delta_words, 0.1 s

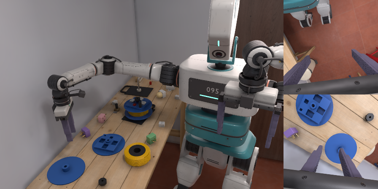R -361 637 854, 0 100 1, 6 1 -100, 52. L 280 469 577, 0 100 0, 84 0 -55, 128. Base. Camera 794, -3 47 88, 100 7 0

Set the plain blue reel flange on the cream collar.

R left 17 down 14 near 41 tipnear 1 open 2 L right 0 tipaway 0 B500500500
